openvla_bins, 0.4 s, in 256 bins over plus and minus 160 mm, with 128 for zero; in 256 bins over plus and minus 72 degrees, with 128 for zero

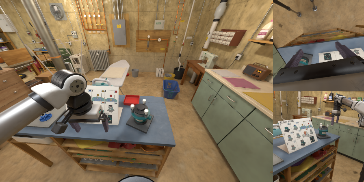R -187 160 386, 0 82 58, -100 0 -1, 110. Base. Camera 628, 0 -82 -57

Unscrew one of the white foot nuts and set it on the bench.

128 128 128 128 128 128 255 148 71 135
